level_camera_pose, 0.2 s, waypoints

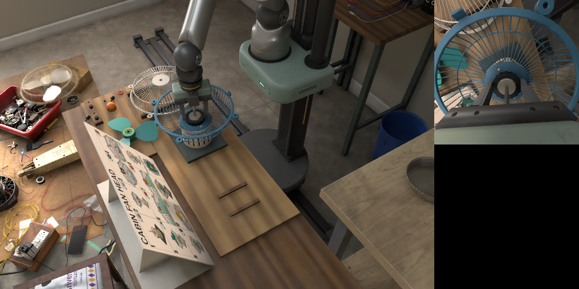R -107 844 859, 0 100 0, 99 0 16, 58. Base. Camera 1797, -3 76 65, 100 4 0
R473711465500600500599500516058 B500500500

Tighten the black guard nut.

R473711465500600500599500515073
